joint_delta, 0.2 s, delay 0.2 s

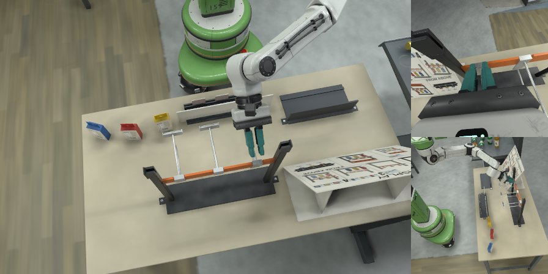R joints -38 72 90 97 -24 -66 112, 976 -98 1036, 80 0 -60, 0 -100 0, 15. Torso joints 537. Base. Camera 1240 -252 1842, -38 3 -92, 19 98 -5

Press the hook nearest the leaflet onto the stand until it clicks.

R500481516489523516493500 B500500500
